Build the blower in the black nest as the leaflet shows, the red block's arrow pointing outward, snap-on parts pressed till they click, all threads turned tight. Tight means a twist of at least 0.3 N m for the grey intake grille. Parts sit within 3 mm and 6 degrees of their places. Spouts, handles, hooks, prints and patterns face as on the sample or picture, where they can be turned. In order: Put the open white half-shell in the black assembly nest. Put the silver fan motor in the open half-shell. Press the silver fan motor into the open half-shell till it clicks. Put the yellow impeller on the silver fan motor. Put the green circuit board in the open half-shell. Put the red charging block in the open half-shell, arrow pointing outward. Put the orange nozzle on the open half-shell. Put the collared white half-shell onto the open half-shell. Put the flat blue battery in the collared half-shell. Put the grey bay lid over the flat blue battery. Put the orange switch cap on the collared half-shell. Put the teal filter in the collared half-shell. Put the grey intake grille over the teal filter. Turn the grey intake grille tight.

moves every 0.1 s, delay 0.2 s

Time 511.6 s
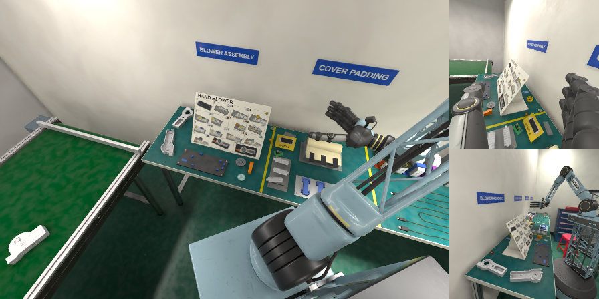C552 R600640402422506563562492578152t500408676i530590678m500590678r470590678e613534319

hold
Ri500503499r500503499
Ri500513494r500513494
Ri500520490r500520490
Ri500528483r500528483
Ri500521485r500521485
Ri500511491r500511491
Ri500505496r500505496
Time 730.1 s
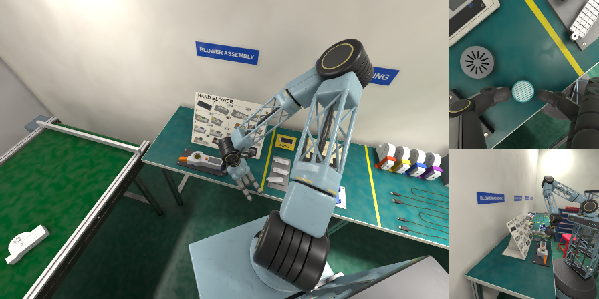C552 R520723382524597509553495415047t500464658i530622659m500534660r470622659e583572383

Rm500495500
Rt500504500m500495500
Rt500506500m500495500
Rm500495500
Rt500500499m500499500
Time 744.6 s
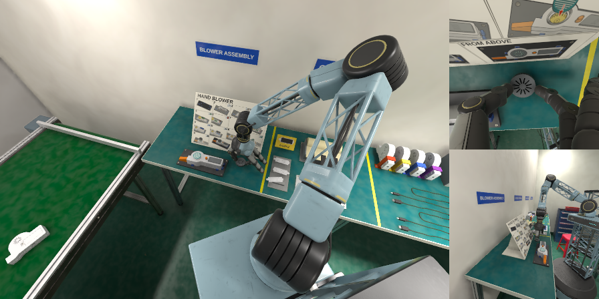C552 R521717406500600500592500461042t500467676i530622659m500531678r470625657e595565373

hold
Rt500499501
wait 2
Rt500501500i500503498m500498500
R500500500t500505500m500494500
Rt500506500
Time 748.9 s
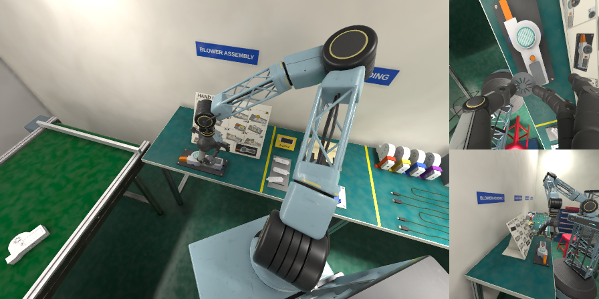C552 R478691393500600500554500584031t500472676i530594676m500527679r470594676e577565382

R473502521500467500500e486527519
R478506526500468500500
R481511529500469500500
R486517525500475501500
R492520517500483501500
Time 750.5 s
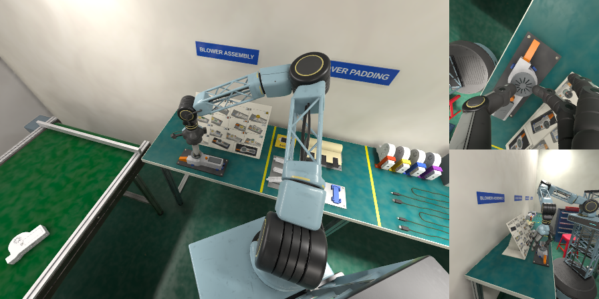C552 R461701409501600499476501597031t500472676i530594676m500527679r470594676e566585395

R500506499
R500506499
hold
R500500500
hold
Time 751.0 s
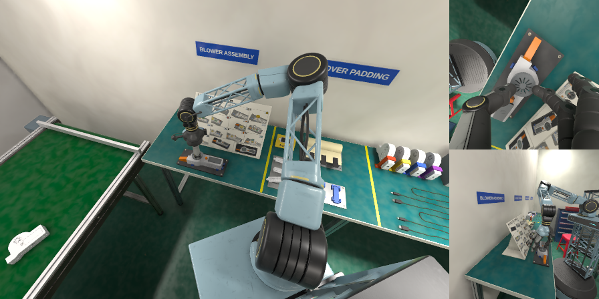C552 R462703410501600500476501597031t500472676i530594676m500526678r470594676e566586395

hold
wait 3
R500500499500510500500
R500501499500521500500
R500501499500532500500
R500502499500540500500
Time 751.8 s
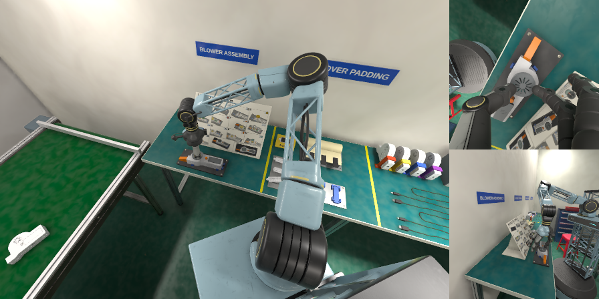C552 R462703409501600500485501599031t500472676i530594676m500526678r470594676e565585395

R500502499500544500500
R500502499500545501500e496491497
R500502499500546501500
R500502500500546501500
R499502500500546500500
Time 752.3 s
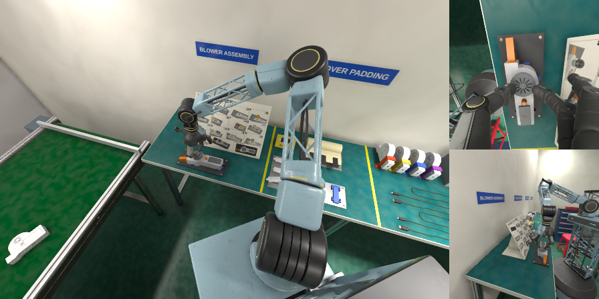C552 R462703409500600499560501580031t500472676i530594676m500526678r470594676e563579393

R499502500500545500500
R499502500500545500500
R499502500500546501500
R499502500500546501500
R499501500501546501500e490485494
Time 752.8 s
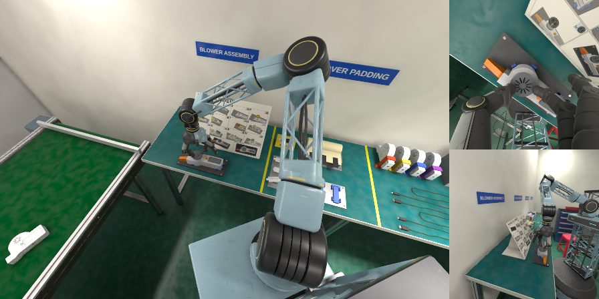C552 R462703408500600498598500521031t500472676i530594676m500526678r470594676e558571390

R498502500501545500500
R498501501500545501500
R499501501500545501500
R499501501501546501500
R498501500501547501500
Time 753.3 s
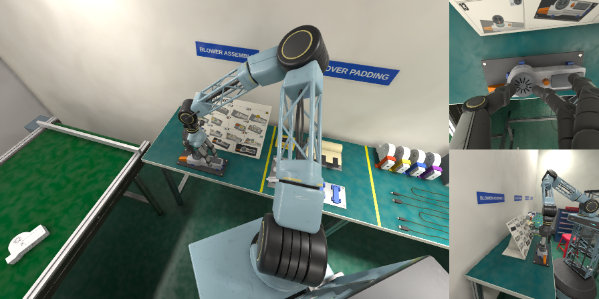C552 R462703408499600499578500438031t500472676i530594676m500526678r470594676e552563387

R498501500501547501500
R498501501501547501500
R498501501501547500500
R499501501501548500500
R499501501501548501500
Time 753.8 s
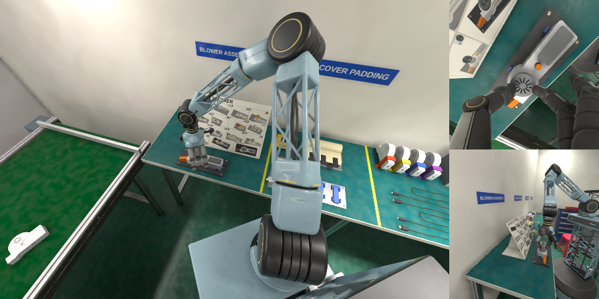C552 R461703408499600500507500400031t500472676i530594676m500526678r470594676e542554382

R499501501501549501500
R499501501501549500500
R499501501500550500500
R500500501500551500500
R500500501500551500500
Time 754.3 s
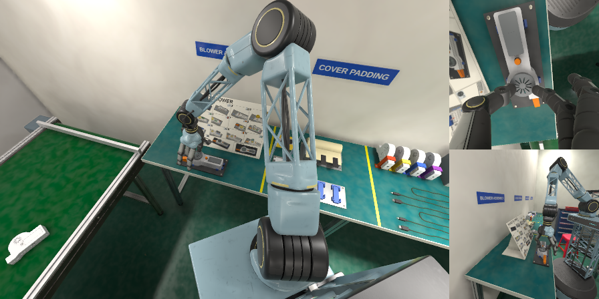C552 R461703408500600501428500431031t500472676i530594676m500526678r470594676e530546376

R500500501501551500500
R500500501501548500500
R500500501500539500500
R500500501500526500500
R500500500500513500500
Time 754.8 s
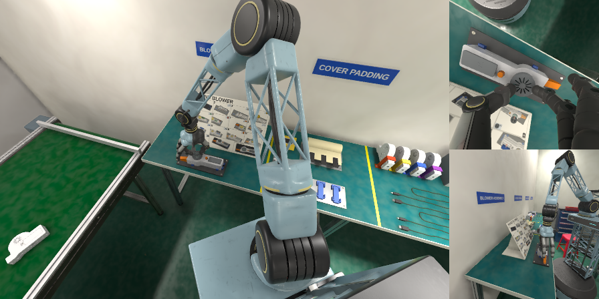C552 R461704409501600501400501508031t500472676i530594676m500526678r470594676e518541370

hold
hold
R500495500m500473490
R500491499500498500500t500514495i500506498m500478492r500506498
R500490499500490500500t500504498i500518491m500492497r500518491
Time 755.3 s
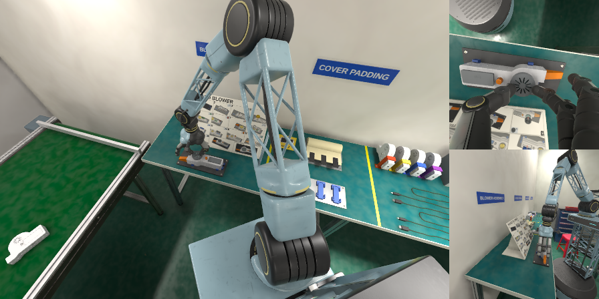C552 R461703409501600501402501520031t500472676i530594676m500526678r470594676e517541368

R500493499500479500500t500496499i500524486m500504499r500523486
R500496500500466500500t500494500i500520487m500506500r500520487
R501499499500455500500t500494500i500515489m500508501r500515489
R501501498500449499500t500496501m500504501e527512515
R501502498500448499500t500499500
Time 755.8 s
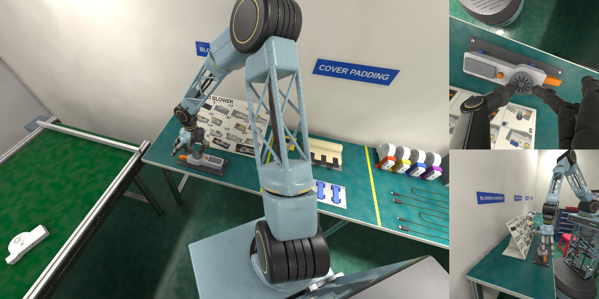C552 R461700409500600502403500475040t500467676i530621660m500531678r470621660e524541370

R501501499500449500500i500502498
R502501499500450500500r500501499
R502500499500451500500
R501501499500451500500i500503497
R501501500500452500500r500502498
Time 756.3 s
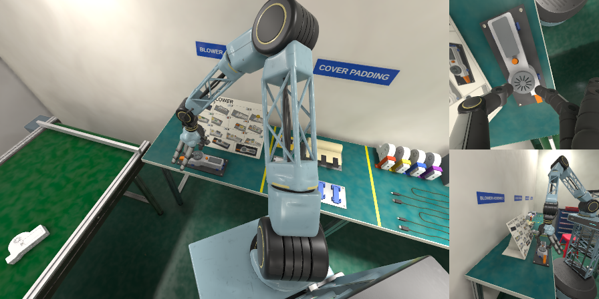C552 R461700408499600501452501412042t500466676i530622659m500532678r470623658e537548377

R502501500500453500500
R502501500500453500500
R501501500501453500500
R501501501501453500500
R501500501500454500500
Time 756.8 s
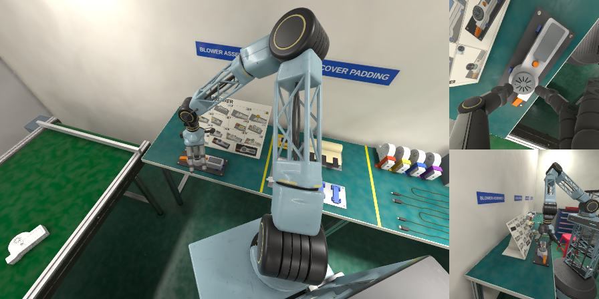C552 R462701408498600500535501406042t500466676i530622659m500532678r470623659e549557383

R501500501500455499500
R501501501500455499500
R500501500501455500500
R501501501500456500500
R500500501500456500500
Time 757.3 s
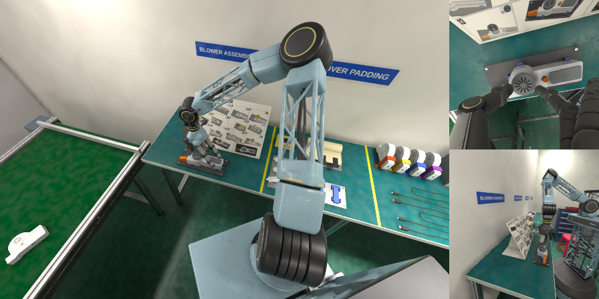C552 R462701409498600499592501461042t500466676i530622659m500532678r470623659e557566388

R500501501500455500500
R499501500500455500500
R500501501501455500500e510519507
R499501501501455500500
R499501501501455500500
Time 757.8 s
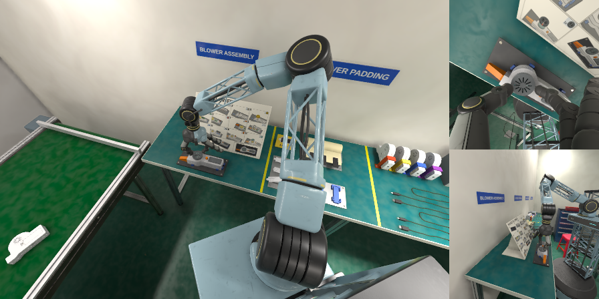C552 R462701409499600499592502539042t500466676i530622659m500532678r470623659e562575391

R499500500500455499500r500503497
R498500500500455499500
R498501500500455500500
R499501500501455500500
R499500500501458500500e505513503
